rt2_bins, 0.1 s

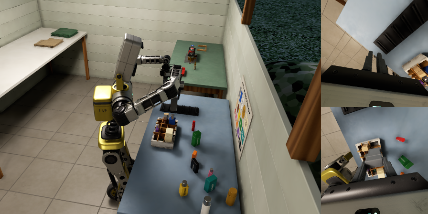R 407 122 267, 0 -1 -100, 96 -29 0, 45. L 389 461 195, 0 0 -100, 25 -97 1, 13. Base. Camera 86 -1414 1189, 12 83 -54, 99 -12 5

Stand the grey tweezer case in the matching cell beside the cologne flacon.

0 128 130 128 128 129 129 181 128 128 128 128 128 128 226 128 128 128
